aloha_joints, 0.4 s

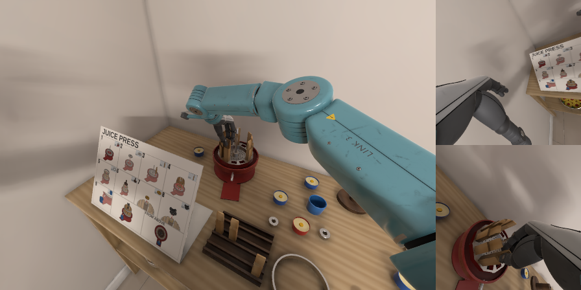R joints 103 11 -119 50 77 -88 90, 629 -248 1035, -18 -13 -97, 57 -82 0, 3, tips 15 38 125, 21 57 125, 4 56 126. L joints 82 69 -30 111 79 -107 31, 430 387 1268, 0 0 -100, -100 0 0, 96, tips 15 12 123, 21 -106 124, 4 -106 125. Torso joints 358. Base. Head -20 37. Camera 133 -30 1428, 75 -27 -60, -34 -94 0
[1.435, 1.204, -0.517, 1.932, 1.378, -1.863, 0.546, 1.00, 0.015, 0.012, 0.123, 0.021, -0.106, 0.124, 0.004, -0.106, 0.125, 1.803, 0.190, -2.074, 0.866, 1.345, -1.536, 1.578, 0.03, 0.015, 0.038, 0.125, 0.021, 0.057, 0.125, 0.004, 0.056, 0.126, 0.358, 0.000, 0.000, 0.000, -0.350, 0.649]

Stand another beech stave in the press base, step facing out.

[1.435, 1.204, -0.517, 1.932, 1.378, -1.863, 0.546, 1.00, 0.015, 0.012, 0.123, 0.021, -0.106, 0.124, 0.004, -0.106, 0.125, 1.782, 0.186, -2.075, 0.859, 1.335, -1.524, 1.587, 0.02, 0.015, 0.037, 0.125, 0.021, 0.058, 0.125, 0.004, 0.057, 0.126, 0.358, 0.000, 0.000, 0.000, -0.348, 0.649]
